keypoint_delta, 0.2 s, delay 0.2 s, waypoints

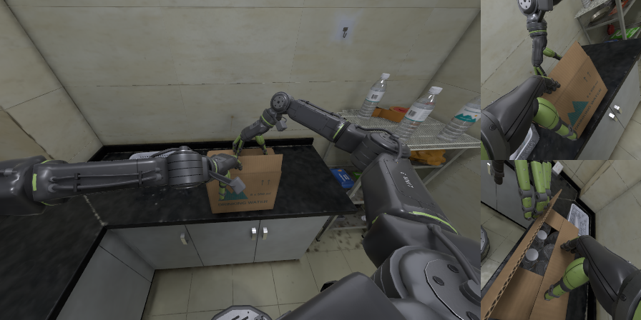R 42 401 510, 4 100 1, -100 4 2, 96, tips 15 -12 123, 21 102 125, 4 106 125, -12 107 122, -28 102 103. L -31 384 344, 9 98 18, -42 21 -88, 96, tips 15 12 123, 21 -106 124, 4 -106 125, -11 -104 122, -27 -101 104. Base. Head -23 41. Camera 1444, 0 65 76, 100 0 0

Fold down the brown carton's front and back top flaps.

R497509500508496496509505496t499500500i500503499m502502501r500500500l500501499 L485510534495500500506502495t500500500i500500500m500500500r499495499l499497498 B500500500 E505500
